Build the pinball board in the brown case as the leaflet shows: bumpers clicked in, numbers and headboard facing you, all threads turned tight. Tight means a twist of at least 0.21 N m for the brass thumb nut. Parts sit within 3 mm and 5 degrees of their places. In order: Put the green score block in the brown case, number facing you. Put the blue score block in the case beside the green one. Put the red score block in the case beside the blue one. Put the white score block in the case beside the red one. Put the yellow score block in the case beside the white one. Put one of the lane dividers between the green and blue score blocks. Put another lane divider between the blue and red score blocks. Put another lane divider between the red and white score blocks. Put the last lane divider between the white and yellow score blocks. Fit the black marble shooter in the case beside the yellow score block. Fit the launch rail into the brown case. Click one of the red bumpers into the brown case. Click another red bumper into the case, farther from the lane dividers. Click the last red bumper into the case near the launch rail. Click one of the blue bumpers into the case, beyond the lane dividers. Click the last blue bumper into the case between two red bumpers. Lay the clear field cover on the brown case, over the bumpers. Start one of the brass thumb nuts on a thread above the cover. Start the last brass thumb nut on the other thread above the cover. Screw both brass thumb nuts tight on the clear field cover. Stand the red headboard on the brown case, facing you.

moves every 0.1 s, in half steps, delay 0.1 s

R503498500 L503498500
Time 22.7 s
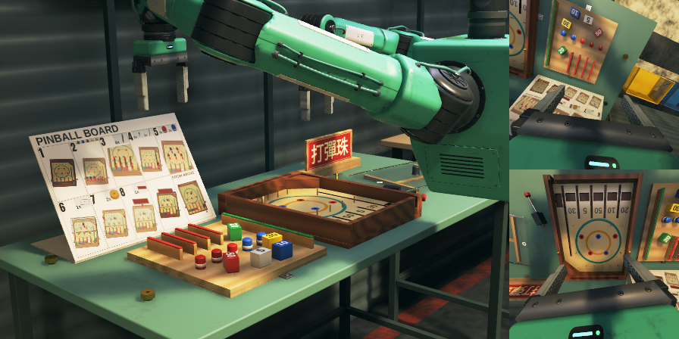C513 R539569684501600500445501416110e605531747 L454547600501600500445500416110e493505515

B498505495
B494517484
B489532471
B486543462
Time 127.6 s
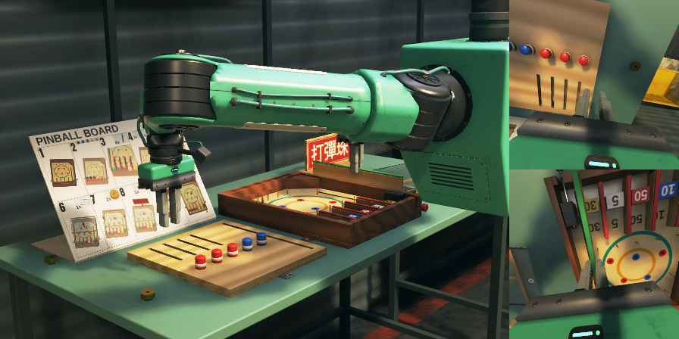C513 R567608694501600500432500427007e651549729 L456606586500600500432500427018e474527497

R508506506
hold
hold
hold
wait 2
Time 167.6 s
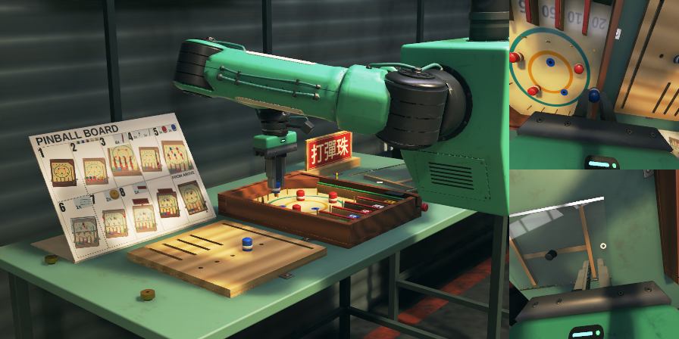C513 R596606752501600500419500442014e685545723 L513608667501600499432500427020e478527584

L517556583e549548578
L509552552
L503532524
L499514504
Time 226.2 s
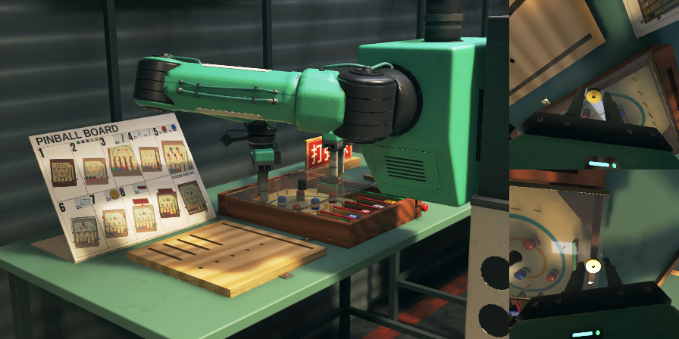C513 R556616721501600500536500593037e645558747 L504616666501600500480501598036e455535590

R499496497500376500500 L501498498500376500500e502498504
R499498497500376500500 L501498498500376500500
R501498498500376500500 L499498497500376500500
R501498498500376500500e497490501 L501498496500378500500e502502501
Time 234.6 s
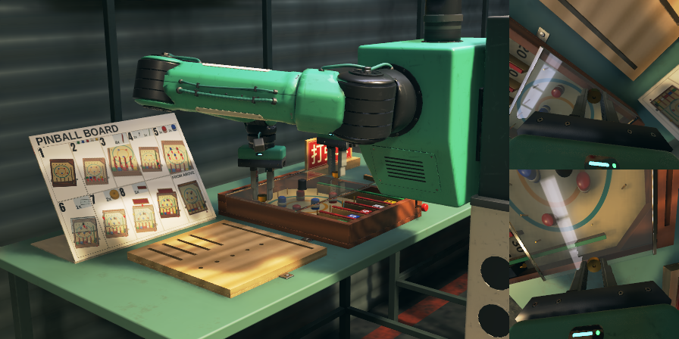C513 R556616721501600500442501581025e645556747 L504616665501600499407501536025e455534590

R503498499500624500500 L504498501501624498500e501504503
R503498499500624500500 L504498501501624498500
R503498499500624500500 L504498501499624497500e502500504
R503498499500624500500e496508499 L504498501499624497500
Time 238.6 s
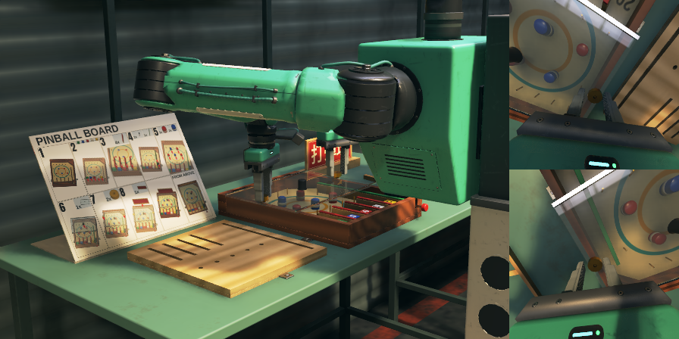C513 R557616721501600500420500439036e645553747 L505616666501600499468500405036e455534591

R501498498501382498500 L499498497502380501500
R501496498501390498500 L501498498502388501500e500498500
R499498497500428500500 L501498498500428500500
R499498497500480500464 L501498498500482500464
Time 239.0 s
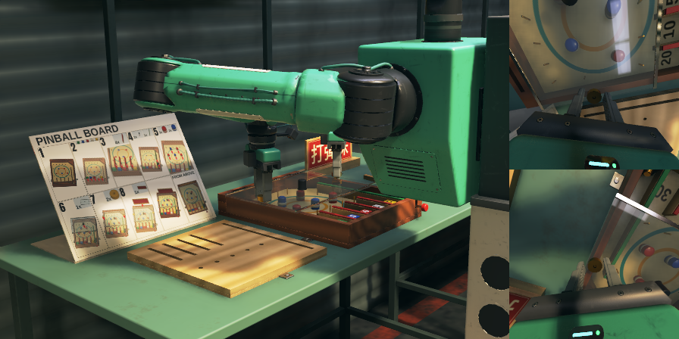C513 R557616721501600500492500400036e645552748 L504616666501600499549499413036e455534590

R501498498500546500500 L499498497500546500500
R499498497500596500500e497500501 L499498497500596500500e498502499
R500498500500620500500 L499498497501618498500
R500498500500626500500 L499498497501624498500e500502500
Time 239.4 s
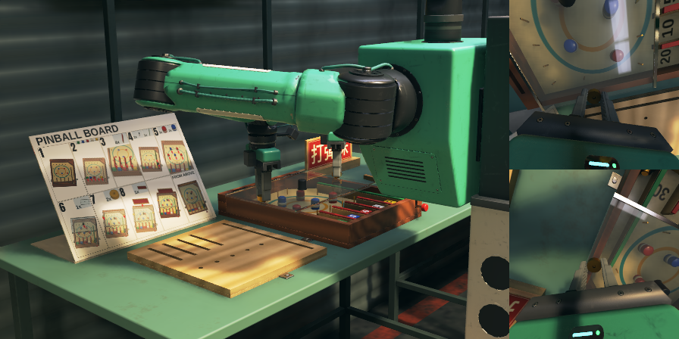C513 R556616720501600500471500404027e645552748 L505616666501600499529499404025e455534591

R500498500500626500500 L498498499500626500500
R502498501502626501500 L498498499500624500500e502496504
R502498501503626499500 L500498500500624500500
R502498501500626500500 L499498502500624500500
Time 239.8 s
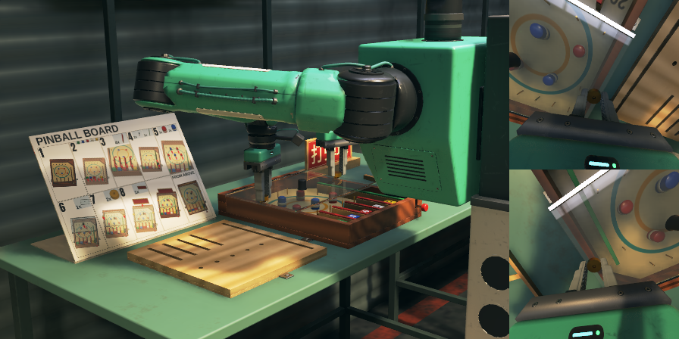C513 R556616720501600500407500463027e645554747 L505616665501600499444500417025e455534590

R502498501500624500500e498502499 L499498502500624500500e502502501
R502498501500626500500 L501498503501624498500
R502498501501626498500 L501498503501624498500e502498504
R504498501501626498500 L502498504501624498500
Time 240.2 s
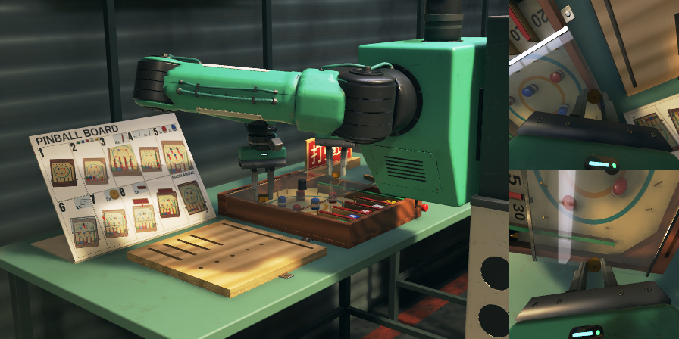C513 R556616720501600500413501550027e645555747 L504616665501600499400501492025e455534590

R504498501500624500500 L503498502501624498500
R504498501500624500500e500504500 L503498502501624498500e497504501
R504496501500624500500 L503498502501626498500
R504496501501624498500 L506498502501626498500e501502503
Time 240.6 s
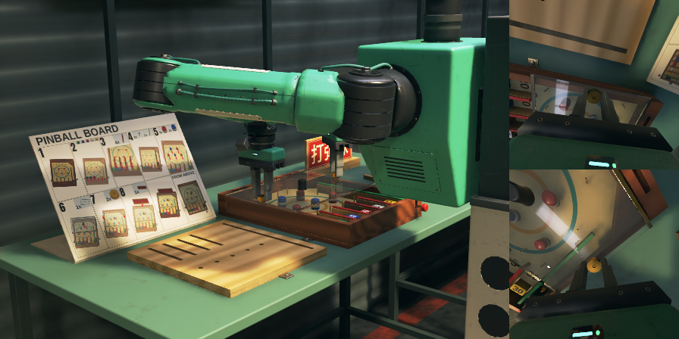C513 R556616721501600500485501599027e645557747 L504616665500600499432501573025e455534590

R504496501501626498500 L506498502501624498500
R504496498500626500500 L507498500499624497500e501502503
R504496498500624500500 L506498499499624497500
R504496498500624500500 L506498499499626497500e502500504
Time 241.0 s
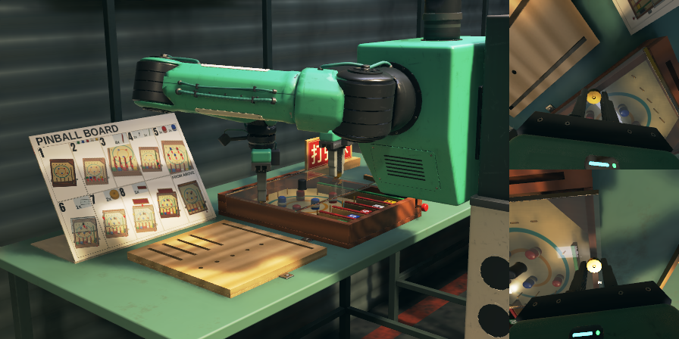C513 R556616721501600500568500573027e645558747 L504616665500600499514500599025e455534590

R504496498501624498500 L506496499499624497500
R504496498501616498500e497506501 L507496497501616498500
R504496498500576500500 L505496496501574498500
L505496496500530500500
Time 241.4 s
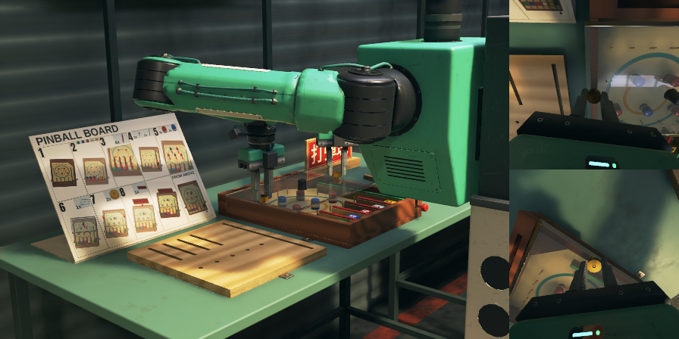C513 R556616721501600500600499495027e645560746 L504616666500600499585500552025e455534590

hold
R504498498501502498500
hold
hold
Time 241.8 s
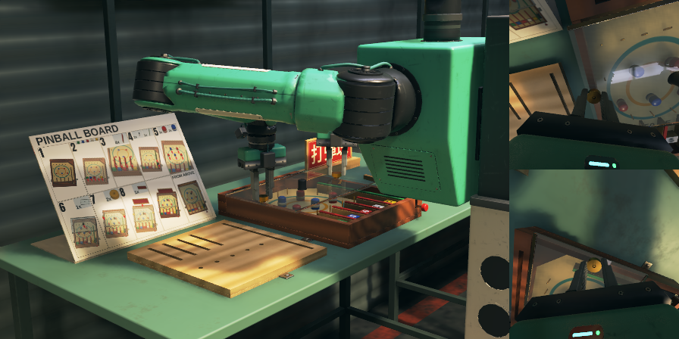C513 R556616721500600500598500482027e646560746 L504616666500600500591500541025e455534590

R504498498500526500500 L505496496500526500500
R504498498500548500500 L505496496498548499500
R503498499500538500500 L505496496498538499500
L503496495500516500500
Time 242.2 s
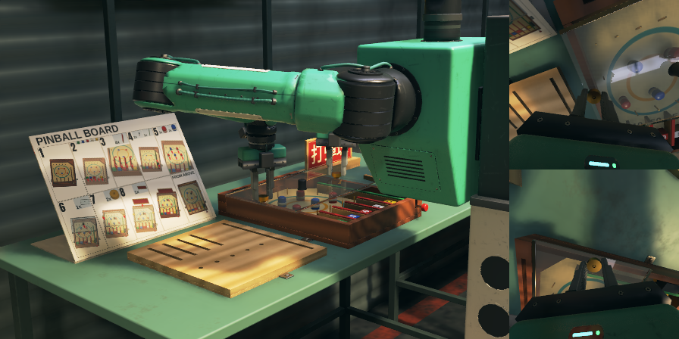C513 R556616721500600500594500466027e646561746 L504616666500600500597500526025e455535590

R502498497
hold
R502498497501504498500 L503496495500506500500
R502498497501524498500 L503496495500528500500e502494504
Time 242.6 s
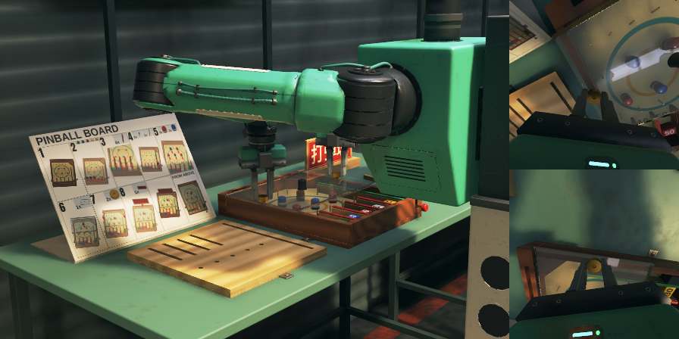C513 R556616721500600500591500460026e646561746 L504616666500600500598500520025e455535590

R502498497500544500500 L503496495498548499500
R502498497500534500500 L503496495498538499500
R502498497500514500500
L502496497500506500500
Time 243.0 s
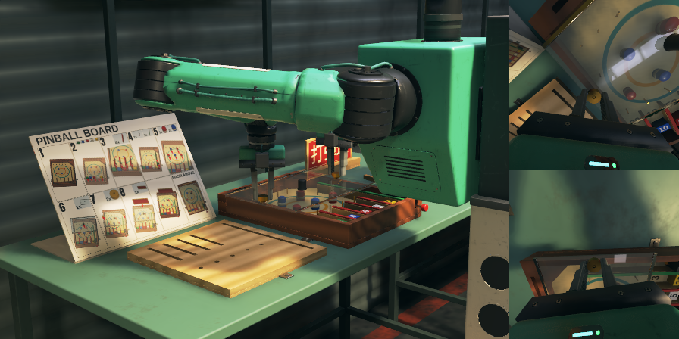C513 R556616721500600500581500442025e646561746 L504616666501600499600499499026e455534590

hold
R501498498500506500500
R501498498500526500500
R501498498500546500500
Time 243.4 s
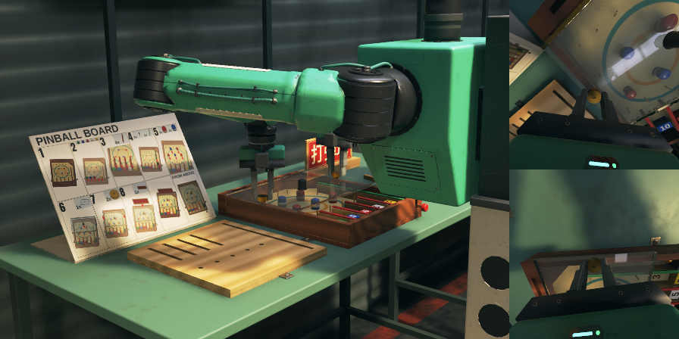C513 R556616721501600500580500440025e646562746 L504616666501600499600499498026e455534590

R501498498500538500500
hold
R499498497500506500500
hold
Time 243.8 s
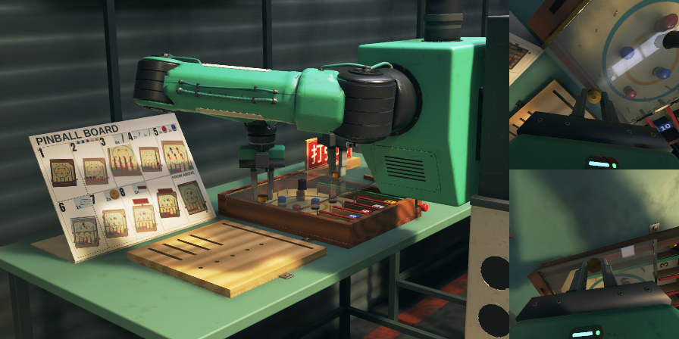C513 R556616721501600500566499425026e646562746 L504616666501600499600499497026e455534590

R499498497500502500511 L502496497500502500511
hold
hold
hold
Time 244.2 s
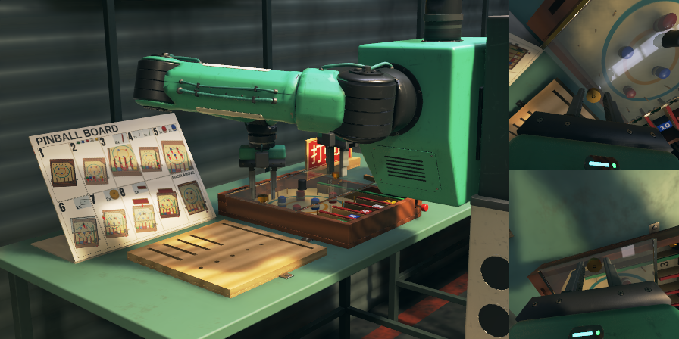C513 R556616721501600500565499424037e645562746 L505616666501600499600499497037e455534591

R501496498
R501488498 L501492498
R502474501e498484503 L499482497
R502446516 L492462490500498500500
